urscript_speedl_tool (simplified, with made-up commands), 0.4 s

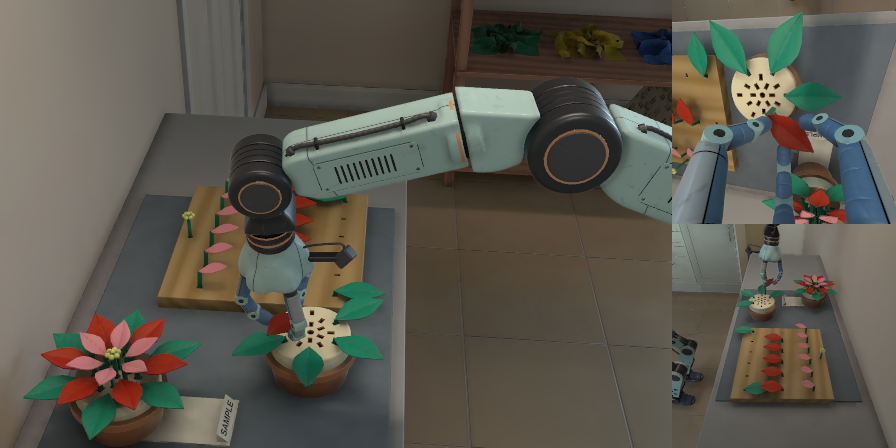R -51 817 917, 9 98 15, -54 18 -82, 36, tips 0 -25 147, 24 14 148, -21 12 147. Base. Camera 976, 1 59 81, 100 -2 0

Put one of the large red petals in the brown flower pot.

speedl(in_tool([0.003, 0.002, 0.006, 0.00, -0.01, -0.06]), a=5)
rq_move(218)
set_thumb([0.000, 0.000, 0.000])
set_index([0.000, 0.000, 0.000])
set_middle([0.000, 0.000, 0.000])
set_base([0.000, 0.000, 0.000])
